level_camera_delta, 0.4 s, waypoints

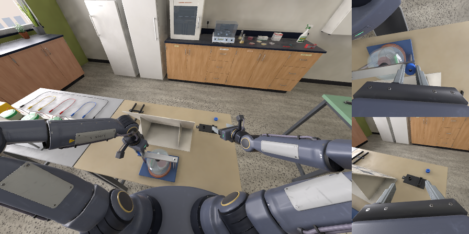R 263 545 410, -20 58 79, 97 0 25, 80. L -189 583 276, 0 100 0, -90 0 43, 27. Base. Head 1 48. Camera 744, 0 74 67, 100 0 0

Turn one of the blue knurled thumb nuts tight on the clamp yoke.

R501500500 L500501501500493500511 B500500500
